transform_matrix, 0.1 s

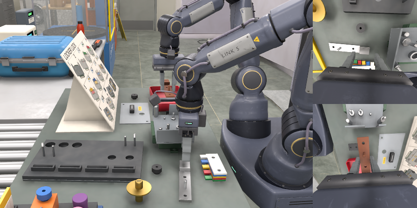R 360 -196 110, 0 1 -100, 100 2 0, 30. L 357 158 62, 0 0 -100, -16 -99 0, 58. Base. Camera 515 888 505, -10 -92 -39, -100 10 2
right matrix: -0.023 1.000 0.003 0.360 1.000 0.023 0.006 -0.196 0.005 0.003 -1.000 0.110; gripper: 0.030
left matrix: 0.987 -0.161 0.002 0.357 -0.161 -0.987 0.004 0.158 0.002 -0.005 -1.000 0.062; gripper: 0.058
base: 0.000 0.000 0.000

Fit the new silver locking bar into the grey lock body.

right matrix: -0.038 0.999 0.002 0.351 0.999 0.038 0.003 -0.249 0.002 0.002 -1.000 0.097; gripper: 0.000
left matrix: 0.987 -0.161 0.003 0.357 -0.161 -0.987 0.004 0.158 0.002 -0.005 -1.000 0.062
